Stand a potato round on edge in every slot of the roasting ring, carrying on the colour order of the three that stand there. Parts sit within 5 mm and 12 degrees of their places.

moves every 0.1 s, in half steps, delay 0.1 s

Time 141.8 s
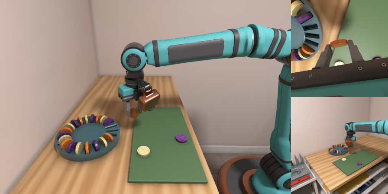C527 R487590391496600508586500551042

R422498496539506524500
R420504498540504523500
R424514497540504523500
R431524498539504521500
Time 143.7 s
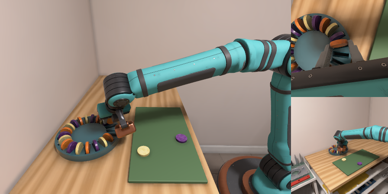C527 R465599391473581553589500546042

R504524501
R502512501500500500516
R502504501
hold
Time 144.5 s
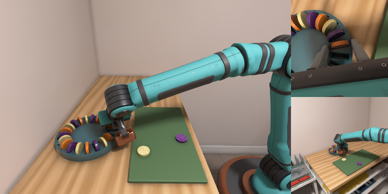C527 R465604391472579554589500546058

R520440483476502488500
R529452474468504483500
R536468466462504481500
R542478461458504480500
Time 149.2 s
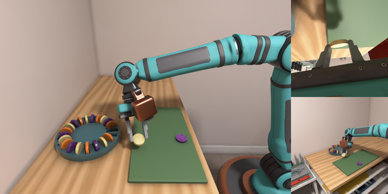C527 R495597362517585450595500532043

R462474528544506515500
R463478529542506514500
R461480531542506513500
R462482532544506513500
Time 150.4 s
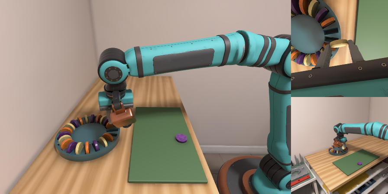C527 R474590379495597525598500522043

R468522528543506509500
R478524520535504507500
R489516511522502505500
hold
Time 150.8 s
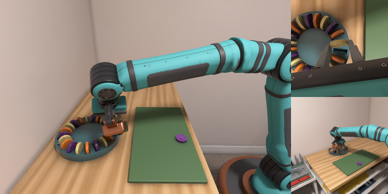C527 R467593383491587549598500518043

hold
R502498500500500500500
hold
R500512502506500500500
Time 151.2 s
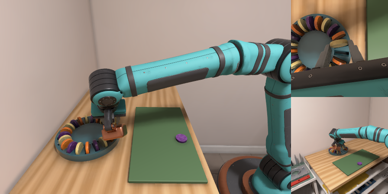C527 R467594384490585552598500518043

R502536502516500503500
R502550502520500503500
R502550502
R502534502
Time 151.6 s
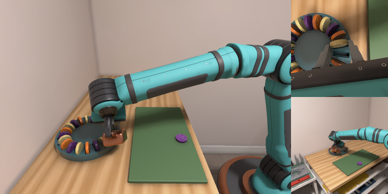C527 R467599384489581558598500518043

R504518502
R502508502500500500515
hold
hold
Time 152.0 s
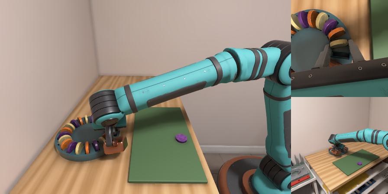C527 R467604384489579560598499518055

hold
R506482500496502500500
R516454498490502498500
R532438496480502498500
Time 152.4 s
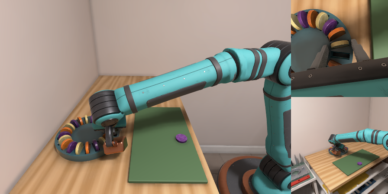C527 R467604384490579560598499518058

R554442494468502496500
R570460491458502493500
R578474490454502491500
R582482489454504493500
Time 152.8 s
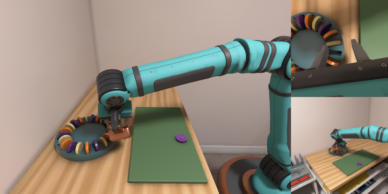C527 R474595383492588547599500517058

R585486490454504492500
R585490489454504493500
R585494490452504493500
R583496489452504494500
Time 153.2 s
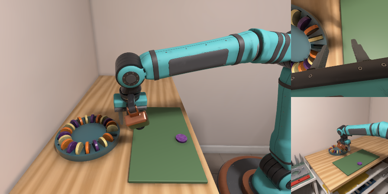C527 R488593381497598521599500515058

R583496490452504493500
R584498490455502493500
R584502489454502494500
R584504490455502493500
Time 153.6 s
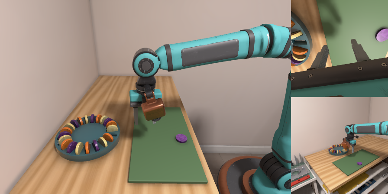C527 R502592380501600494599500513058

R585504490452504494500
R583506491452504493500
R584508490454504495500
R584514491454504494500
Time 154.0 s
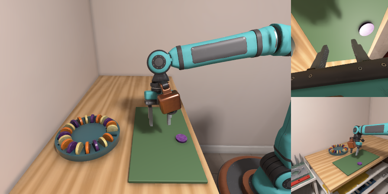C527 R517594378504594466599500511058

R582518490454502496500
R576524491454502495500
R568532492456502495500
R551532495464504496500
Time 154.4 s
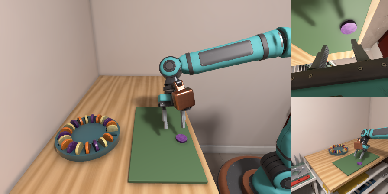C527 R531597376506581442600500510058

R530520496478502498500
hold
hold
hold
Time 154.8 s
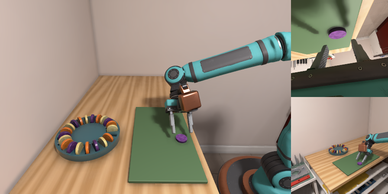C527 R537601375506571429600500508058

hold
hold
hold
R501500498
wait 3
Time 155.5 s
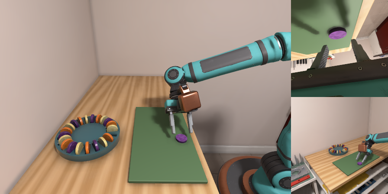C527 R537601375506571429600500508058

R504518501490500499500
R503536503480500498500
R503538503480500498500
R502526501
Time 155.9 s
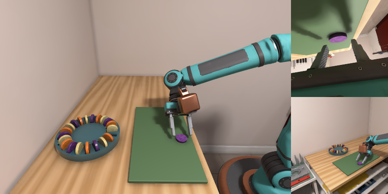C527 R537605376506566425600500508058

hold
hold
hold
R502498501500500500482
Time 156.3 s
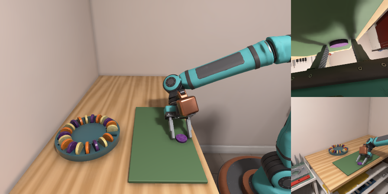C527 R537608376507563423600500508058

hold
hold
hold
R496484499506500500500
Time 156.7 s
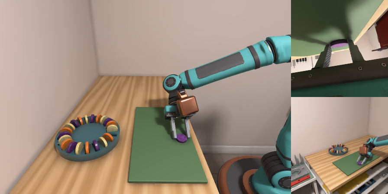C527 R537608376507563423600500508043

R486460498516502501500
R470444497529504503496
R452442498539504503500
R438452499543506504500
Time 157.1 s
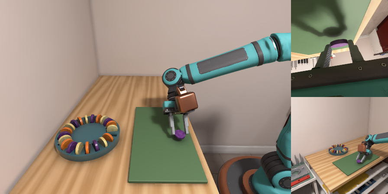C527 R534601376505571430600499507043

R430460500545506504500
R426466500544508505500
R424472502544506503500
R422476502544506502500
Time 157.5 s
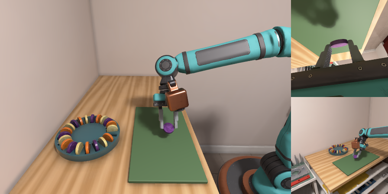C527 R521595376502587451600499503043

R421478501546506501500
R419480501546508502500
R420482499546506501500
R420486500546506502500
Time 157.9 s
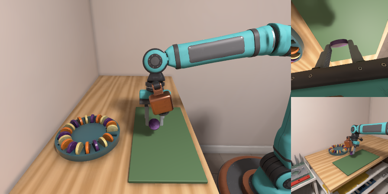C527 R507592376500597476600500499043

R420488500546506500500
R420490502546506499500
R420490503544506500500
R418494503544506498500
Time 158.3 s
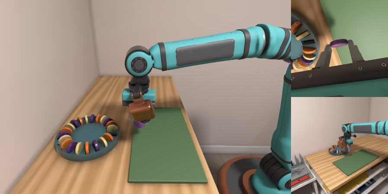C527 R493590376501600503600499496043

R418496501546506499500
R418500504546506498500
R420504502546506496500
R424512504544506497500
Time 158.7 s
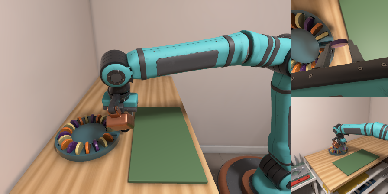C527 R479590377503596529600500492043

R431524502544506496500
R449526502536504497500
hold
R492504502
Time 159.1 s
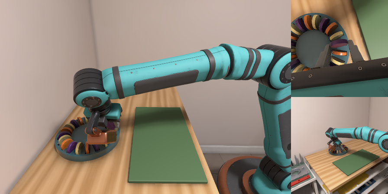C527 R467594377506586551599499489043

hold
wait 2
R501498502
hold
R501498504
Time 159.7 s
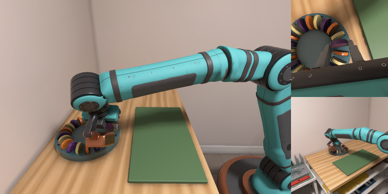C527 R467594377506585553599500489043

R501498504
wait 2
R502496501
hold
R502500501502502499500
R499522502512502499500
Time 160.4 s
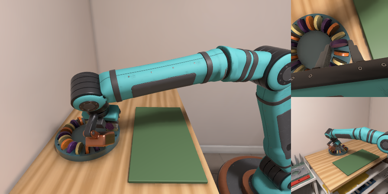C527 R467594377506585553599500489043

R496544501520502499500
R496554501518500499500
R498546501
R501526504
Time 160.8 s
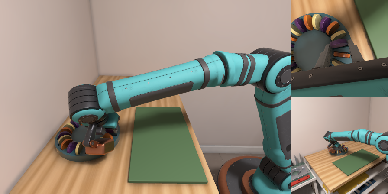C527 R466600377508580560599500488043

R503510503
hold
hold
hold
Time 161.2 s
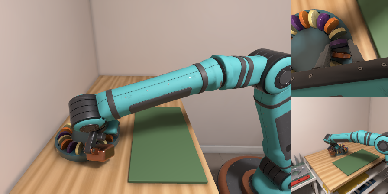C527 R466604378507579561599500488043

hold
R501496502500500500515
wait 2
R502498501
R502492501
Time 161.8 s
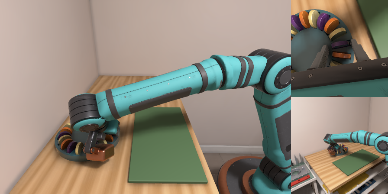C527 R466604378507579561599500488058

R502466499498500501500
R500434500494500502500
R494418502484500503500
R484416503470500505523
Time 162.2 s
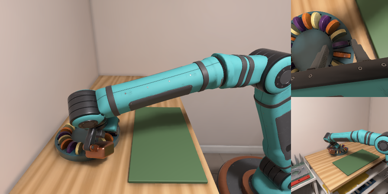C527 R466600378507580560599500488058

R472426504462500505500
R464430504457500504500
R458432505458500505500
R456434505456500505500
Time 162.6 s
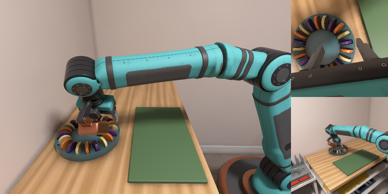C527 R462586378505590543599500488081

R456432506456500506500
R460432507456500505500
R466430505458500506500
R476430504462500505500
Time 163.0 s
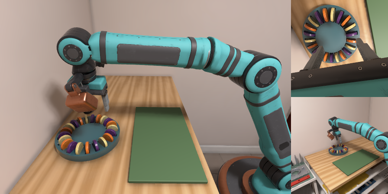C527 R454575379503598518599500488081

R486450502472500504500
hold
hold
hold
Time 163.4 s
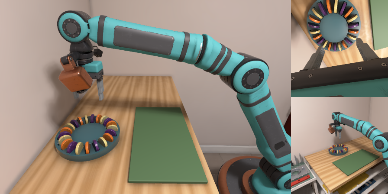C527 R450566379500600500599500488081

hold
hold
hold
R504498498
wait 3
